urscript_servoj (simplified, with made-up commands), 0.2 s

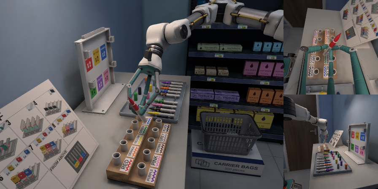R joints 108 45 -102 114 108 -39 92, 608 35 129, 13 69 -71, 88 -41 -24, 8, tips 0 -17 199, 6 4 198, -6 5 198. Torso joints 257. Base. Camera 450 578 487, 22 -86 -46, -97 -24 -3
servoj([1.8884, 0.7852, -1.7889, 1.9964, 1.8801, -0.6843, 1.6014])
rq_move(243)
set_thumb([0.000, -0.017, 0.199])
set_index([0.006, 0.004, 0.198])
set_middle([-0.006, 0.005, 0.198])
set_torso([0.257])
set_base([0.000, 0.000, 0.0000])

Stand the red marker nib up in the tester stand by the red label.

servoj([1.7538, 0.7320, -1.6661, 1.9020, 1.9978, -0.6276, 1.2926])
rq_move(255)
set_thumb([0.000, 0.000, 0.194])
set_index([0.002, -0.008, 0.194])
set_middle([-0.004, -0.007, 0.195])
